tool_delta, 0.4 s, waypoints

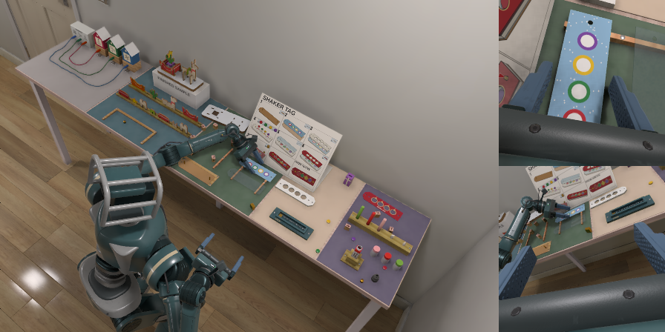R 18 1216 641, 44 29 85, 82 27 -51, 110. L 152 1493 1219, 60 69 -42, -57 0 -82, 64. Base. Camera 1518, 6 77 63, 100 -8 0

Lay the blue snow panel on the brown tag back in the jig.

L499500499500499501493 B500500500
